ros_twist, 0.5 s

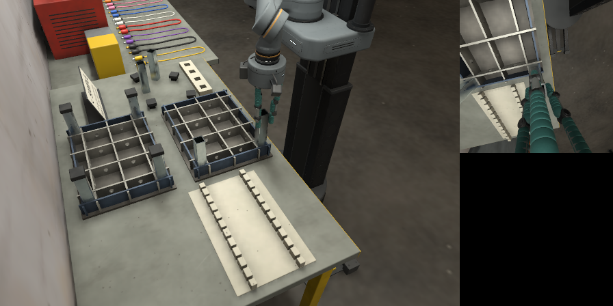R 379 307 149, -1 0 -100, -86 -50 1, 35. Base. Camera 808 994 783, -30 -65 -70, -91 42 0

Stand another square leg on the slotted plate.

twist: {linear: {x: -0.001, y: 0.001, z: -0.049}, angular: {x: 0.00, y: 0.00, z: 0.00}}
gripper: {position: 0.000}
cmd_vel: {linear: {x: 0.000, y: 0.000}, angular: {z: 0.000}}
